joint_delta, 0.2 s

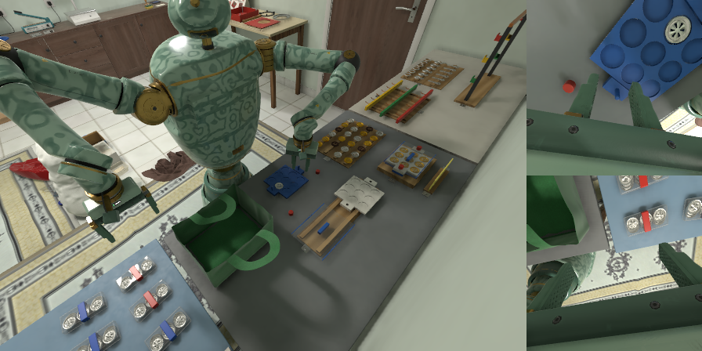R joints 22 132 -31 127 138 -67 30, 310 -455 215, 0 0 -100, 0 -100 0, 110. L joints 99 35 -111 121 103 -85 51, 386 126 52, 0 -1 -100, -88 -47 0, 41. Torso joints 291. Base. Camera 811 -423 741, -53 44 -73, 68 73 -6

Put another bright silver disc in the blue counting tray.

R500501501501500500501500 L506603491508497506463500 B500500500
